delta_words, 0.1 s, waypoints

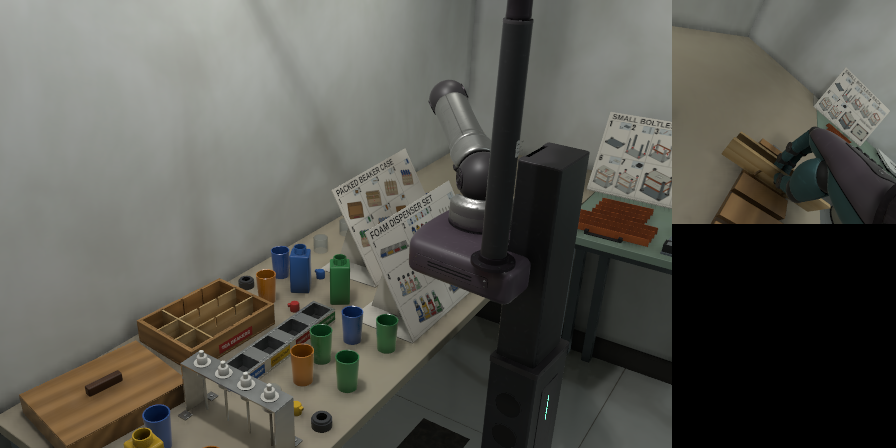R 510 944 2098, 8 99 10, 58 -13 80, 0, tips 15 39 124, 24 53 125, 7 53 125, -10 41 58, -22 41 53. Base. Camera 1026, 0 43 90, 100 0 0

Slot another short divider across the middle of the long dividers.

R left 1 up 42 near 1 tipaway 0t502514495i498492497m499493497r499501498l500500499 B500500500
